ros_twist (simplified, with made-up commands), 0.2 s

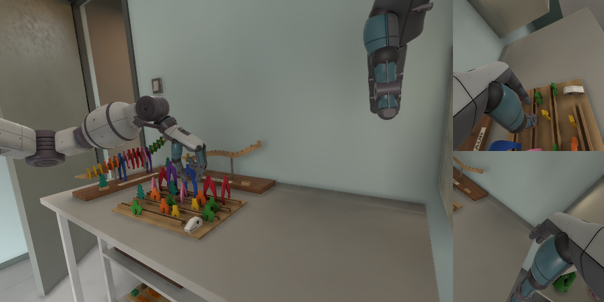R 517 -620 326, 0 0 -100, 100 0 0, 119, tips 21 -14 152, 30 130 154, 6 130 155. L 657 -118 125, 0 1 -100, -34 94 1, 11, tips 21 -36 153, 23 -80 155, 9 -55 92. Base. Camera 91 -601 338, 84 51 -18, 51 -86 -6

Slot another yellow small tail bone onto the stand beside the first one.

right_twist: {linear: {x: 0.000, y: 0.000, z: 0.000}, angular: {x: 0.00, y: 0.00, z: 0.00}}
right_gripper: {position: 0.119}
right_thumb: {thumb_x: 0.000, thumb_y: 0.000, thumb_z: 0.000}
right_index: {index_x: 0.000, index_y: 0.000, index_z: 0.000}
right_middle: {middle_x: 0.000, middle_y: 0.000, middle_z: 0.000}
left_twist: {linear: {x: -0.030, y: -0.023, z: -0.091}, angular: {x: 0.01, y: 0.00, z: -0.08}}
left_gripper: {position: 0.011}
left_thumb: {thumb_x: 0.000, thumb_y: 0.000, thumb_z: 0.000}
left_index: {index_x: 0.000, index_y: 0.000, index_z: 0.000}
left_middle: {middle_x: 0.000, middle_y: 0.000, middle_z: 0.000}
cmd_vel: {linear: {x: 0.000, y: 0.000}, angular: {z: 0.00}}
